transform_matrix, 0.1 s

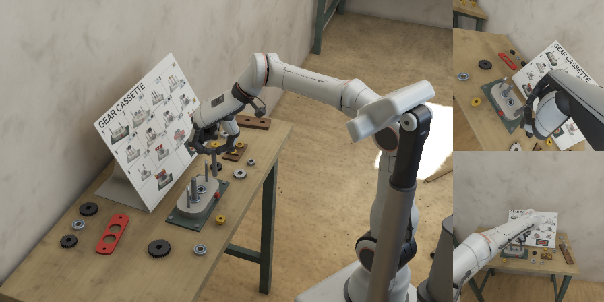R 550 187 140, 1 0 -100, 55 84 1, 1, tips 25 50 154, 26 80 157, 9 64 89, -14 60 80, -31 59 72. Base. Camera -624 947 1246, 65 -44 -62, -57 -82 -1
matrix: -0.836 0.548 0.009 0.550 0.548 0.836 0.002 0.187 -0.007 0.007 -1.000 0.140; gripper: 0.001; thumb: 0.025 0.050 0.154; index: 0.026 0.080 0.157; middle: 0.009 0.064 0.089; ring: -0.014 0.060 0.080; little: -0.031 0.059 0.072
base: 0.000 0.000 0.000

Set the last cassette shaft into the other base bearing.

matrix: -0.837 0.547 0.007 0.545 0.547 0.837 0.010 0.226 -0.001 0.013 -1.000 0.135; gripper: 0.000; thumb: 0.026 0.061 0.150; index: 0.028 0.070 0.151; little: -0.030 0.059 0.073
